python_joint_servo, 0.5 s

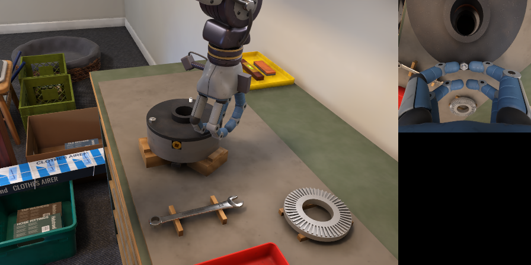R joints -14 27 94 0 59 -21, 867 136 103, 0 0 -100, 83 56 0, 15, tips 18 -15 131, 18 15 131, -18 10 130, -18 -10 130. Torso joints 293. Base. Camera 617 -377 483, 31 77 -56, 94 -35 4
arm.servo_j([-0.241, 0.468, 1.646, 0.004, 1.030, -0.361])
arm.gripper.move(0.015)
arm.move_thumb(0.018, -0.015, 0.131)
arm.move_index(0.018, 0.015, 0.131)
arm.move_middle(-0.018, 0.010, 0.130)
arm.move_ring(-0.018, -0.010, 0.130)
torso.move(0.293)
base.move(0.000, 0.000, 0.000)

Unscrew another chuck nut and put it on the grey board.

arm.servo_j([-0.245, 0.431, 1.706, 0.004, 1.011, 0.720])
arm.gripper.move(0.004)
arm.move_thumb(0.018, -0.009, 0.131)
arm.move_index(0.018, 0.011, 0.131)
arm.move_middle(-0.018, 0.010, 0.131)
arm.move_ring(-0.018, -0.010, 0.131)
